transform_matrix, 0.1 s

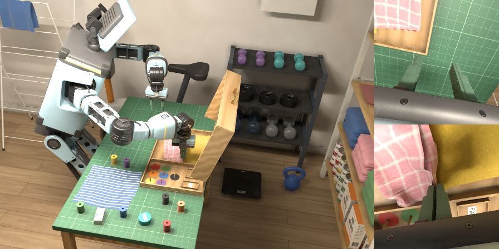R 552 -372 48, 1 0 -100, 98 -18 1, 2. L 422 -114 164, 1 1 -100, -97 23 -1, 46. Base. Camera 429 -1855 1280, 7 82 -57, 100 -6 4
right matrix: 0.181 0.983 0.008 0.552 0.983 -0.181 0.004 -0.372 0.005 0.007 -1.000 0.048; gripper: 0.002
left matrix: -0.232 -0.973 0.010 0.422 -0.973 0.232 0.009 -0.114 -0.011 -0.007 -1.000 0.164; gripper: 0.046
base: 0.000 0.000 0.000

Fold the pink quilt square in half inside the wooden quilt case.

right matrix: 0.181 0.983 0.009 0.555 0.983 -0.181 0.004 -0.370 0.006 0.008 -1.000 0.042; gripper: 0.000
left matrix: -0.232 -0.973 0.009 0.422 -0.973 0.232 0.009 -0.114 -0.011 -0.007 -1.000 0.164
